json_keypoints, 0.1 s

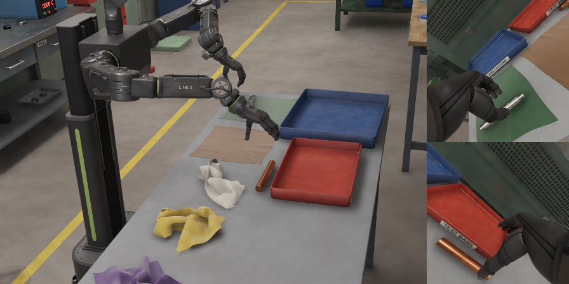R 697 -334 972, 17 0 -99, 99 0 17, 81, tips 13 -10 103, 18 89 104, 3 90 105, -11 90 102, -24 88 86. L 459 172 952, 0 0 -100, -100 1 0, 29, tips 12 -18 104, 18 -61 105, 3 -60 105, -10 -61 102, -23 -63 92. Base. Camera 1103 -1980 1757, -30 86 -43, 95 30 -5
{"right": {"points": [676.2, -334.4, 1089.8, 647.4, -333.8, 963.0, 746.4, -334.3, 980.3], "thumb": [12.6, -10.4, 103.3], "index": [17.7, 89.1, 104.2], "middle": [3.3, 89.7, 105.2], "ring": [-10.5, 90.0, 102.1], "little": [-23.7, 88.0, 85.7]}, "left": {"points": [458.5, 171.9, 1072.3, 434.1, 172.3, 952.2, 483.6, 172.1, 952.3], "thumb": [12.4, -18.4, 104.4], "index": [17.5, -60.5, 105.1], "middle": [3.3, -60.4, 105.1], "ring": [-10.4, -61.1, 102.1], "little": [-23.2, -62.7, 91.6]}, "base": [0.0, 0.0, 0.000]}

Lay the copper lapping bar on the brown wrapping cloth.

{"right": {"points": [675.9, -334.4, 1086.2, 647.1, -333.9, 959.3, 746.2, -334.4, 976.7], "thumb": [12.5, -10.3, 103.3], "index": [17.8, 89.0, 104.3], "middle": [3.3, 89.6, 105.3], "ring": [-10.6, 89.9, 102.2], "little": [-23.7, 87.8, 85.8]}, "left": {"points": [458.5, 172.2, 1072.2, 434.0, 172.6, 952.2, 483.6, 172.3, 952.3], "thumb": [12.6, -18.2, 104.4], "index": [17.5, -60.4, 105.1], "middle": [3.3, -60.5, 105.1], "ring": [-10.3, -61.1, 102.1], "little": [-23.1, -62.9, 91.6]}, "base": [-0.1, 0.1, 0.000]}
